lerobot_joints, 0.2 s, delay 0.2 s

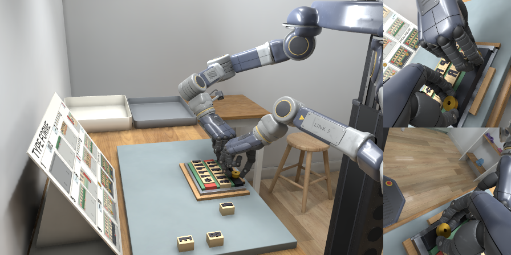R joints 36 68 -91 85 107 -76 -78, 398 -50 64, -3 5 -100, -52 85 6, 17, tips 15 31 124, 24 63 125, 6 64 125, -10 40 62, -21 40 56. L joints 53 54 -104 121 28 -65 38, 397 52 63, 5 -3 -100, -82 57 -6, 17, tips 16 -30 124, 24 -62 125, 7 -63 125, -9 -40 61, -21 -40 55. Torso joints 587. Base. Camera 756 858 518, -25 -90 -35, -97 26 3
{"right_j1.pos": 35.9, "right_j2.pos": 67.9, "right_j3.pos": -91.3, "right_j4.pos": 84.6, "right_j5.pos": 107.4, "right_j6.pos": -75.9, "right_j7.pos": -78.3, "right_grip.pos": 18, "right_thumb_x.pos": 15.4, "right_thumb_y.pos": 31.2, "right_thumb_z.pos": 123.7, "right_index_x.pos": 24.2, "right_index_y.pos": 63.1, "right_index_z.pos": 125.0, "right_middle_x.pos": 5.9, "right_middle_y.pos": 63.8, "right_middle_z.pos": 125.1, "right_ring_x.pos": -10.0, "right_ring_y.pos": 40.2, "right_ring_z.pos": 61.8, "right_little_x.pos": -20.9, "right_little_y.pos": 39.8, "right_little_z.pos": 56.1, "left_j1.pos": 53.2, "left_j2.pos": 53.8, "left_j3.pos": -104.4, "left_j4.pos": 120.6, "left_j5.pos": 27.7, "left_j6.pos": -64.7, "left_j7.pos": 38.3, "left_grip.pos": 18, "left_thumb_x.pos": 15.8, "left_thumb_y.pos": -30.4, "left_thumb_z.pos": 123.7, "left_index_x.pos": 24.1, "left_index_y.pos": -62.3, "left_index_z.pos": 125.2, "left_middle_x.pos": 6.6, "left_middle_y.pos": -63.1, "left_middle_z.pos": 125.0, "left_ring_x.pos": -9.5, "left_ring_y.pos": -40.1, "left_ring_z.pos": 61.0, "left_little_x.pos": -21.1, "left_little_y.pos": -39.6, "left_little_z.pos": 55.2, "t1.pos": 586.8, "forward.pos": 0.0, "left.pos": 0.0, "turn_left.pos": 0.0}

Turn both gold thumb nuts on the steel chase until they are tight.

{"right_j1.pos": 49.9, "right_j2.pos": 66.8, "right_j3.pos": -98.8, "right_j4.pos": 102.5, "right_j5.pos": 89.9, "right_j6.pos": -52.8, "right_j7.pos": -39.5, "right_grip.pos": 2, "right_thumb_x.pos": 15.8, "right_thumb_y.pos": 44.4, "right_thumb_z.pos": 120.0, "right_index_x.pos": 23.0, "right_index_y.pos": 55.3, "right_index_z.pos": 122.4, "right_middle_x.pos": 5.5, "right_middle_y.pos": 56.0, "right_middle_z.pos": 122.4, "right_ring_x.pos": -9.9, "right_ring_y.pos": 41.0, "right_ring_z.pos": 57.2, "right_little_x.pos": -21.3, "right_little_y.pos": 40.9, "right_little_z.pos": 52.7, "left_j1.pos": 51.6, "left_j2.pos": 73.2, "left_j3.pos": -106.4, "left_j4.pos": 109.2, "left_j5.pos": 77.8, "left_j6.pos": -41.1, "left_j7.pos": -13.8, "left_grip.pos": 3, "left_thumb_x.pos": 16.1, "left_thumb_y.pos": -44.3, "left_thumb_z.pos": 119.6, "left_index_x.pos": 23.0, "left_index_y.pos": -55.0, "left_index_z.pos": 122.4, "left_middle_x.pos": 5.6, "left_middle_y.pos": -55.0, "left_middle_z.pos": 121.9, "left_ring_x.pos": -9.4, "left_ring_y.pos": -41.0, "left_ring_z.pos": 57.3, "left_little_x.pos": -21.1, "left_little_y.pos": -40.6, "left_little_z.pos": 52.5, "t1.pos": 585.9, "forward.pos": 0.0, "left.pos": 0.1, "turn_left.pos": 0.0}
